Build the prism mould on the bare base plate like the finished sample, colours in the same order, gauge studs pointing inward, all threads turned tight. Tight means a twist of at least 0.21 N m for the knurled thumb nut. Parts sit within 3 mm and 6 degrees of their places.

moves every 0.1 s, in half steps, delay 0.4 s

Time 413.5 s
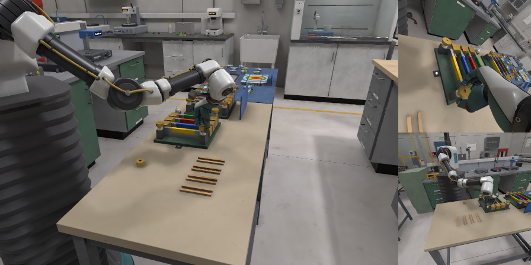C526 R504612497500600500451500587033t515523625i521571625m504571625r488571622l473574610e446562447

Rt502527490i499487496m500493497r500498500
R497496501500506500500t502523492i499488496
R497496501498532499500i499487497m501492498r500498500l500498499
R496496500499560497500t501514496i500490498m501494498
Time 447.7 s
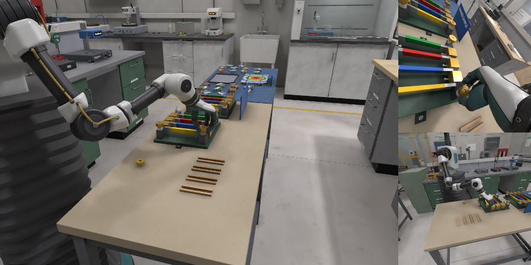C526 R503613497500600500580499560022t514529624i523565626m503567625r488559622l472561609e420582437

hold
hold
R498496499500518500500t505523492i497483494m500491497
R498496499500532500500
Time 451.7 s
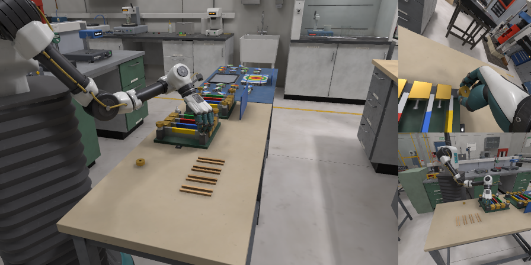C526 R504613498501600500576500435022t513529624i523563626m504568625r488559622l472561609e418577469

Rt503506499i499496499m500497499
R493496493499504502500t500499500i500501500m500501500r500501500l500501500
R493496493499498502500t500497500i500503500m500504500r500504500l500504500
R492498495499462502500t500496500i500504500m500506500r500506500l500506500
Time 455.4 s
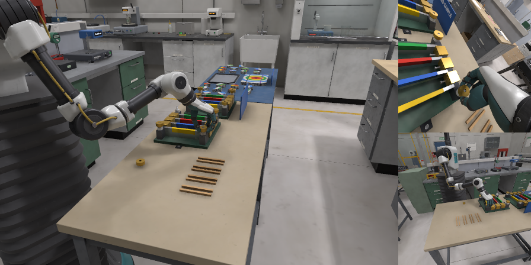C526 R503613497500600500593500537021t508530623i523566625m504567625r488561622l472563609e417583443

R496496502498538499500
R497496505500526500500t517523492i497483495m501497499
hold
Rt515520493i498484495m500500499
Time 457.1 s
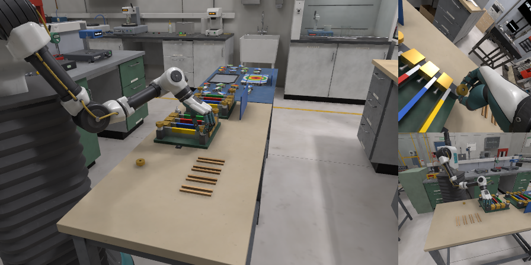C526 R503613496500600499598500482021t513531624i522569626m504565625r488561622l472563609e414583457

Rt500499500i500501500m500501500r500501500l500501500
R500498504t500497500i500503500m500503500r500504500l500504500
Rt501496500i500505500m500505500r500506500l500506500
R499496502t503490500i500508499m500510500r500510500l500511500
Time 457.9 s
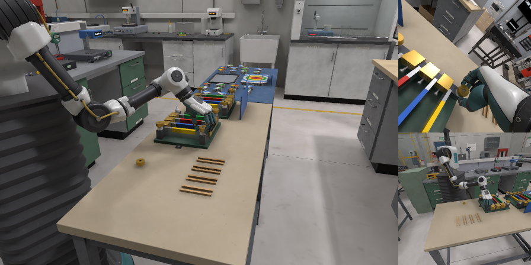C526 R504613497500600500598500481030t513526624i521573626m503569625r488566622l472568609e414583458

R498460499
R498460499i500499500
R497464501
R497474501
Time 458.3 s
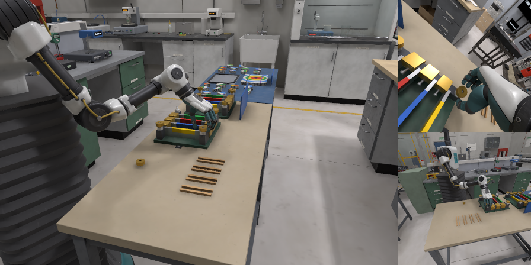C526 R504610497500600500598500481041t515519624i521575625m503574625r488574622l472576609e415582458

hold
hold
hold
hold
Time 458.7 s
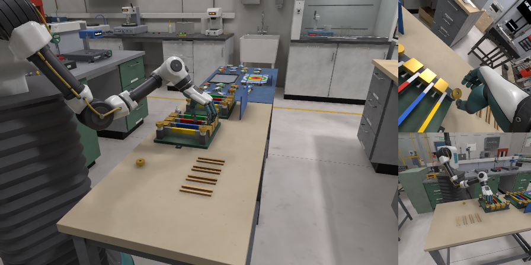C526 R504603497500600500598500481040t515519624i521574625m503574625r488575622l472576609e416581459

hold
R498496499
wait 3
R490496496500492500500t500499500i500502500m501502500r500502500l501502500
R484498492500480500500
R473500486500464500500l500501500
R464500478500450500500
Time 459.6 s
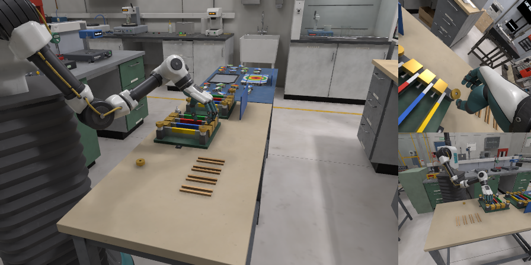C526 R504602497500600500598500481040t515519624i521574625m503574625r488575622l472576609e417581459

R454502472500436500500
R449504468500426500500
R447506467500422500500
R447508467500424500500
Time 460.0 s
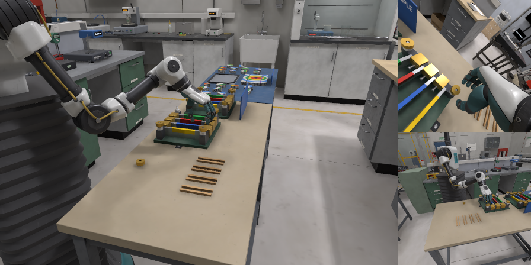C526 R500603495500600500600500499043t515518624i521576625m504576625r488576622l473578609e415583454

R448510470502426501500
R448512470502426501500
R450512471501426503500
R451514472501428503500
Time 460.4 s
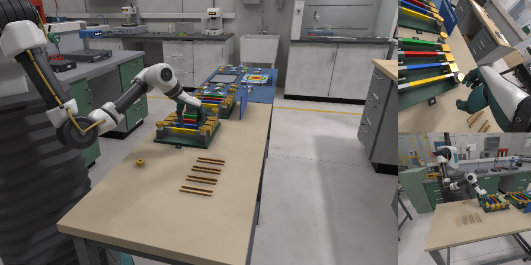C526 R491604488501600499588500548043t515518624i521576625m504576625r488576622l472578609e412585432

R453514473502430501500
R454514472500430500500
R458512474499434502500
R459512475499436502500
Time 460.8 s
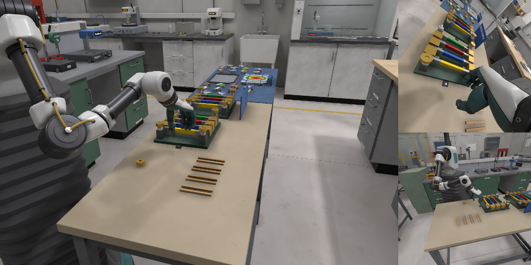C526 R480607482500600499552500585043t515518624i521576625m504576625r488576622l472578609e417575404

R461514476501438503500
R461514476502438501500
R459512475500436500500
R456512473500432500500
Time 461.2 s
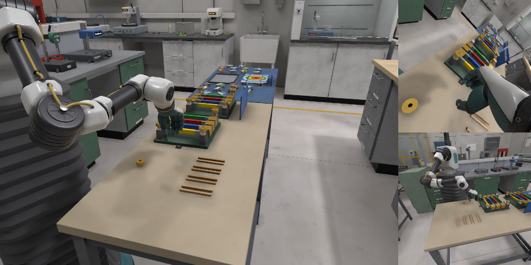C526 R471610476501600499507501600043t515518624i521576625m504576625r488576622l472578609e424559388

R454514472499430502500
R452516470499426502500
R451518472499426502500
R453520473499428502500
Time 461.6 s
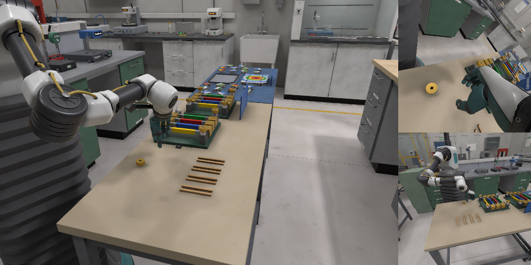C526 R463613471501600500462500593043t515518624i521576625m504576625r488576622l472578609e429552385

R460522477497440501500
R471522482498456499500
R483518489498474499500
R493512496500488500500
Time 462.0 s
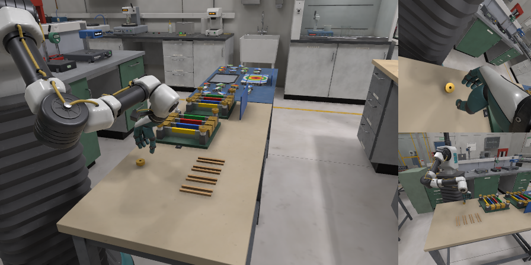C526 R453617465500600500422500562043t515518624i521576625m504576625r488576622l472578609e427558389

R497506501
hold
hold
hold
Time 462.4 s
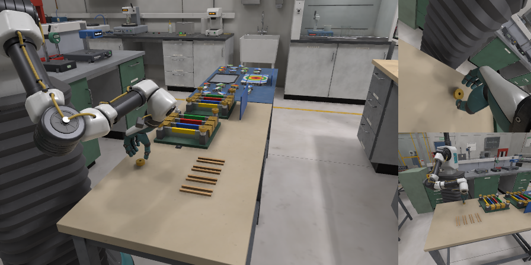C526 R448621461500600500408500538043t515518624i521576625m504576625r488576622l472578609e421567395

hold
hold
R502498504
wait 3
R499504502
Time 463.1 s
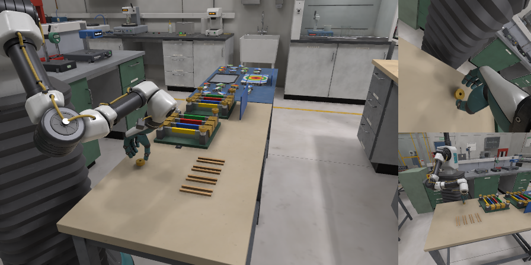C526 R448622461500600500407500538043t515518624i521576625m504576625r488576622l472578609e421568396

R498512503
R498520503
R498524503
R499520502
R499514502498500499500
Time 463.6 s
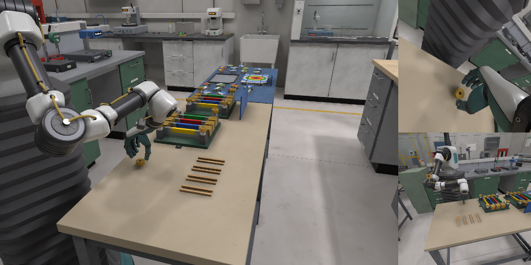C526 R448623461500600500407500538043t515518624i521576625m504576625r488576622l472578609e421568396

hold
hold
hold
Rt500511500i500489500m500489500r500489500l500489500
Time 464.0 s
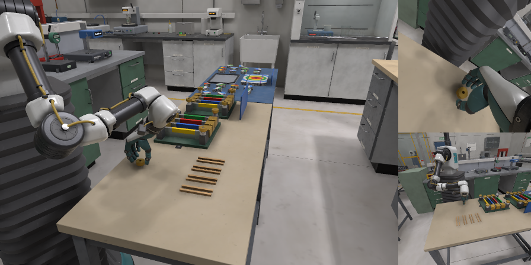C526 R448627462500600500407500538043t515518624i521576625m504576625r488576622l472578609e418572399

Rt501509499i499496500m500498500r500495500l500495500
Rt500503500i500497500m500497500r500496500l500497500
Rt500502500i500495500m500495500r500496500l500496500
Ri500495500m500496500
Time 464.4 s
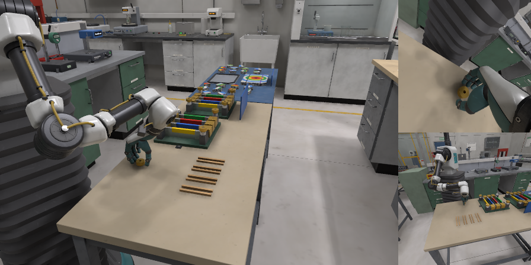C526 R448628462500600500407500538042t515519624i521576625m504576625r488576622l472577609e417573400

Rt500503500i500496500m500495500
Rt500506499i500497499m500499499r500496500l501496500
Rt501516496i499492498m500496499
R499490502t502523492i499488496m500494497
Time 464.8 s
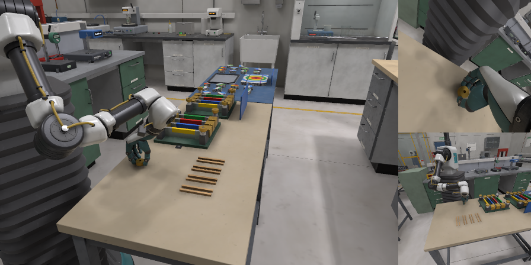C526 R448628462500600500407500538027t515526624i521567625m504568625r488568622l472569609e417573400

R499478502t502520493m500494498
R499458502t501519494i500487496m500492497r500498500l500498500
R499442502t501517495
R499424502t501518495
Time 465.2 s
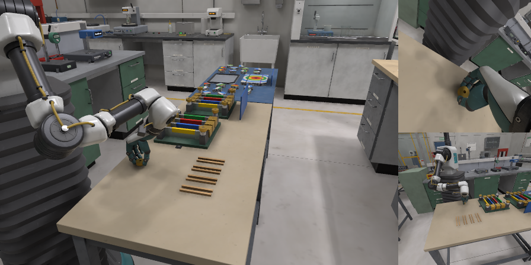C526 R448628461500600500407500538023t515529624i521566625m504568625r488563622l473565609e417573400

R499416502t501517495i499489497m500492498
R498420503t501515495i499490497m500493498
R498432503t501514496i499491498
R498450503t501512497i499492498m501494498
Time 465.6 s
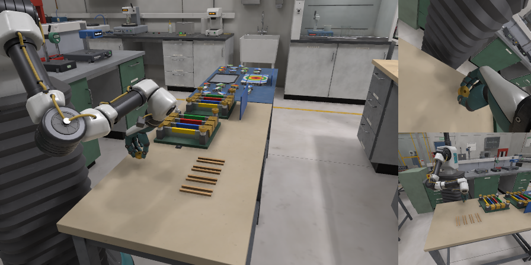C526 R448619461501600500407501538022t515529624i522565625m504568625r488561622l473563609e421568396

R499468502t500511497
R499484502t500510497i499493498m501495498
hold
Rt500509498i500494499m500495499
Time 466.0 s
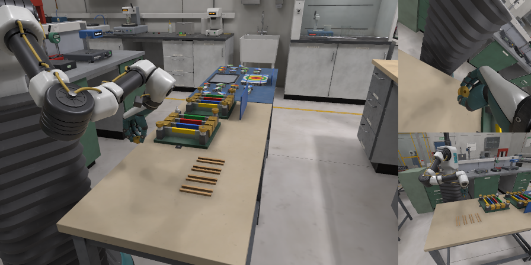C526 R448604461501600500407501538022t515529624i521565625m503567625r488561622l473562609e432552388

Rt501511498
Rt501512497i500493498
Rt501510497i499494498 B501502505
Rt500508498i499495499m500496499 B502508518
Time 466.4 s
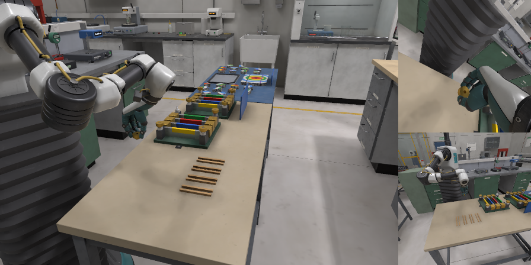C526 R448602461500600500407501538023t515528624i521565625m504567625r488561622l473562609e435546387

Rt500506499i499496499 B504516536
Ri500496499 B505523552
B506527561
Rt500506498i500497499m501497498 B506528562
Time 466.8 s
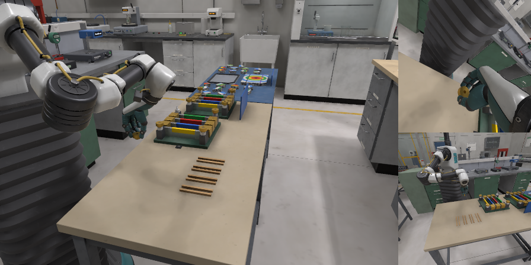C526 R448602462500600500407500537023t515528624i521565625m504567626r488561622l473562609e435546387

Rt500505499m501498499 B505525556
Ri500498500 B504518542
Rt500508498i500497499m500497499 B502510523
Rt501510498i500495499m500496499
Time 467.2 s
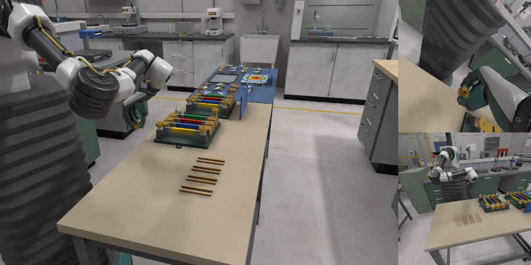C526 R442602486500600500403501523024t515527624i521565625m504567626r488561622l473562609e440547406

Ri499494499m500495499r500498500l500499500
hold
hold
R493496507t500507499i500496499m500496499
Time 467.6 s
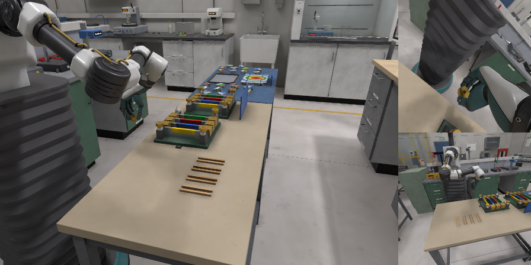C526 R436602502501600499401501512024t515528624i521565625m504567625r488561622l473562609e443546425

Rt500505499i500497499m500497499
Rt500504499i500498499
Rt500503499
hold
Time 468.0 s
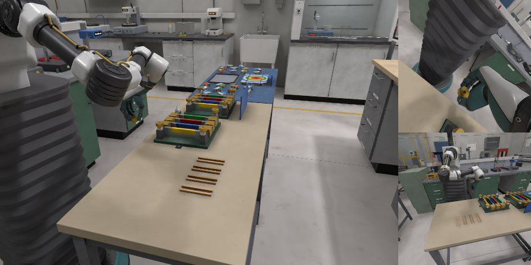C526 R437602500500600500401500513023t515528624i521565626m504567626r488559622l473561609e443546425

Rt500503499i500499500m500498499
R500496504t500505499
R506496513500504500500t500506499i500498500
R518496528500510500500t500507499i500497499m501497499
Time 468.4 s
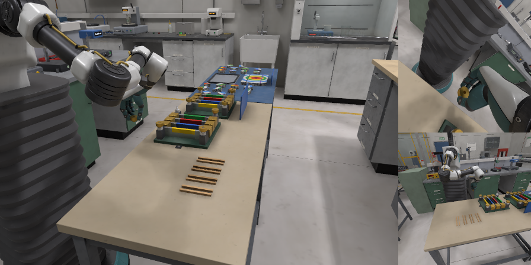C526 R436602501500600500401501513024t515526625i521565625m504566626r488559622l473561609e443547425

R535496545500520500500
R550494567500528500500t500506499
R565494585500532500500t500505499
R571496598500534500500
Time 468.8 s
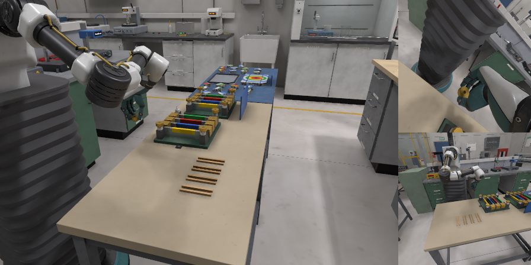C526 R437602502500600500401500514024t515527624i521565626m504567626r488559622l473561609e442548426

R574498605498532499500t500504499
R571500605498528499500i499498500
R567502608501524498500
R561504606501520498500t500506499
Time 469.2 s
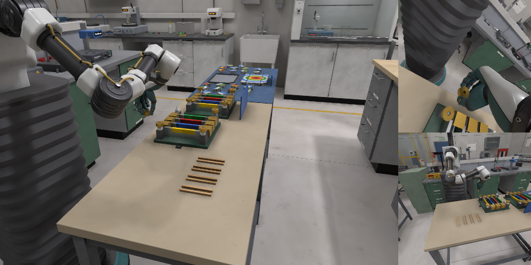C526 R449601516500600500406500533024t515527625i521565625m504567626r488559622l473561609e439560438

R553504604501518498500
R544504596499514497500t500504499
R532506574500510496500t500503499
R521508553502506497500i500499499m500498499
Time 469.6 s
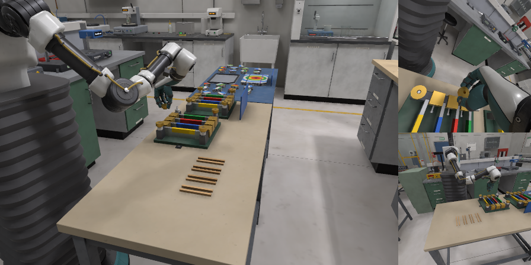C526 R464602537499600500414499551024t515527625i521565626m504567626r488559622l473561609e436569467

R510510525
R504508509501502498500t500505499i500498499
Rt500509498i500496499m500497499
Rt501512497i500494499m500495499
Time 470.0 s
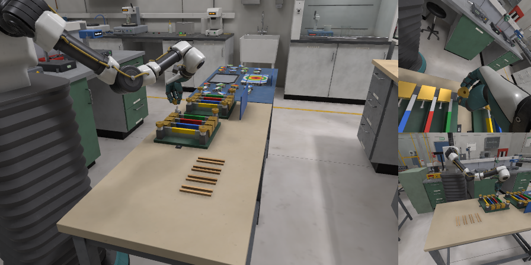C526 R472604555499600499419499558024t515526624i521565626m504567626r488559622l473561609e435562491

Rt501513497
Rt501512497
Rt500510498m500495498
Rt500508498i500495498
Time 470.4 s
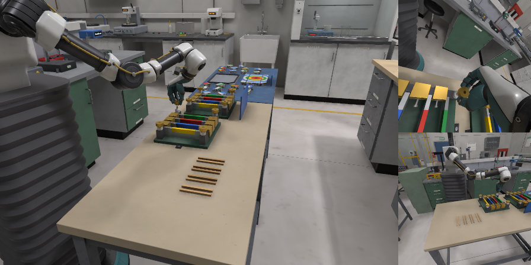C526 R473606558499600500419499559023t515527624i521565625m504567625r488559622l473561609e435560496

R497496498t500506499i500496499m500496498
R496496495t500505499i500497500
hold
hold
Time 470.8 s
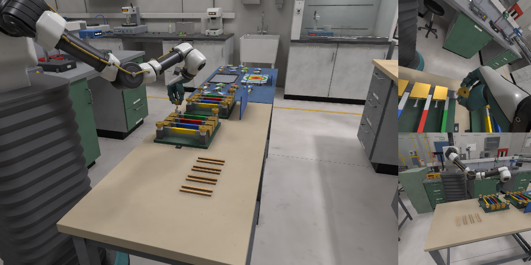C526 R473606558499600500419500559023t515528624i521565626m504567626r488559622l473561609e435560496

Rt500505499i499498499m501497499
Rt500504499
Rt500503499i500499499m500498499
hold
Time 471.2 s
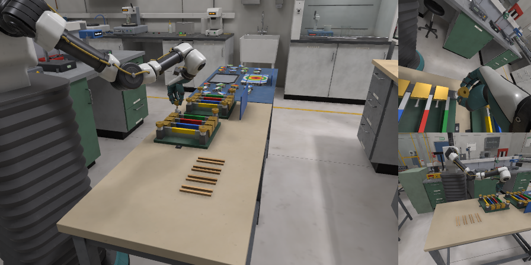C526 R473606557499600500419500559023t515527624i521565626m504567625r488559622l473561609e435561495

R496498500499500502500t500506499i500498500
R494502501498500503500t501510498i500496499m500496499
R494506501t501513497i499494499m501495499
R494508501499500502500t501511498
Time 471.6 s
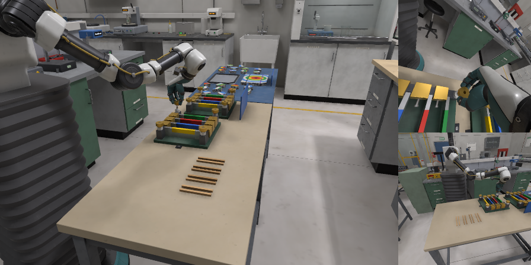C526 R473606557499600500419500559024t515526624i521565625m504567625r488559622l473561609e435561495

R496506500t500509498
R498500499t500507499i500495499m500496499
Rt500506499i500497499
Rt500505499i500498499m500497499
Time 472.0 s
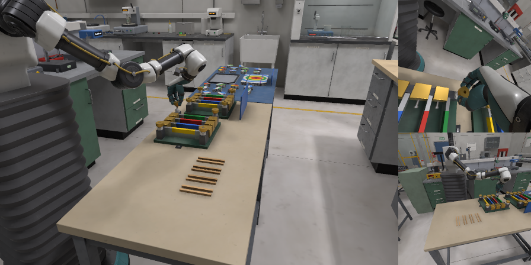C526 R473608558497600499419499559023t515528624i521565626m504567626r488559622l473561609e435560496

Rt500504499i500499499
Rt500503499
Ri500499500
R497500498501500498500t500503499
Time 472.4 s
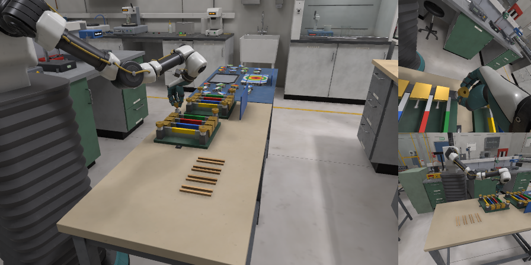C526 R473609558497600498419498559023t515527625i521564626m504567626r488559622l473561609e435559497

R495504497503500495500t500506499i500498500
R495506497503500495500i500497499
R495504497503508495500
R496500500501536498500t500505499
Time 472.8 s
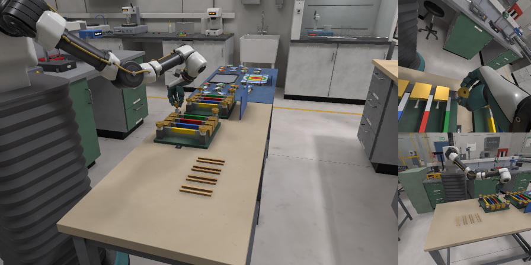C526 R473609558497600498420498559024t515527624i521565626m504567626r488559622l473561609e435559497

R496500500498566499500t500504499i500499500
R496496500498584499500t501504499
R496496500501590498500i499498500
R496498502501590498500
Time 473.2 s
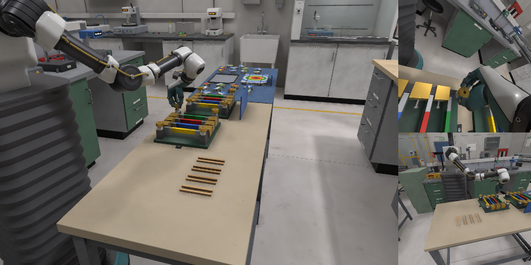C526 R473610557500600501422500563024t515527624i521565625m504567626r488559622l473561609e434562495

R496498502500592500500
R498498503500594500500
R499498502500596500500
R499498502501598498500
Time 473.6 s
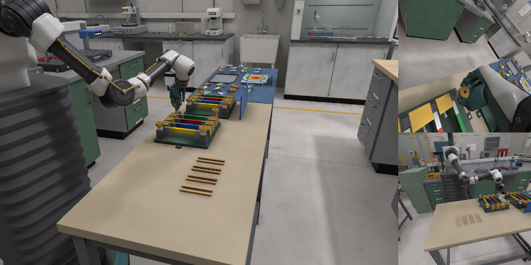C526 R472610558501600500469500595024t515528624i521565626m504568626r488559622l473561609e429572481

R499498502501602498500
R500498500498602499500t500503500
R500498500498602499500
R501498498498602499500
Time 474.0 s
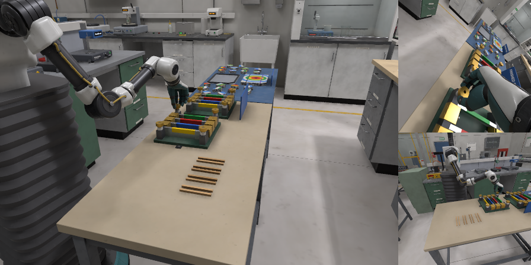C526 R472610559500600500534500594024t515528624i521565626m504568626r488559622l473561609e417580476

R501498498498602499500t499502499
R501498498498600499500t499501499i500498499
R502498497498600499500
R500498496498602499500
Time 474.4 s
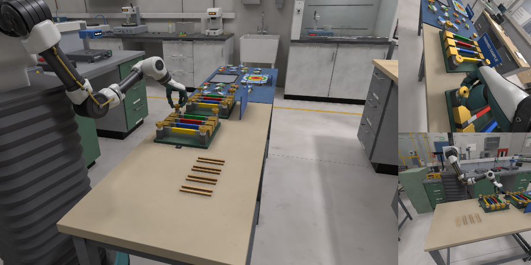C526 R472610559500600501588500548024t515528625i521565626m504568626r488559622l473561609e403584486

R499496497497600501500t500506499i500496499m500495498
R499496497499598502500t500511498i499494499
R499496497500598500500t500513497i499493498m500494498
R499496494500594500500t500512497
